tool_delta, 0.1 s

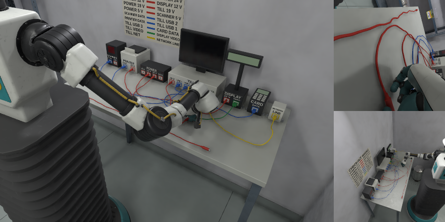R 116 696 886, 17 88 43, -93 0 36, 15, tips 17 26 107, 17 69 107, 6 43 69, -10 41 60, -22 39 55. Base. Camera 695, 2 59 81, 100 -3 0

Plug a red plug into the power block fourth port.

R500500500500500500499t500502499i500499500m500500505r500499505l500500505 B500500500
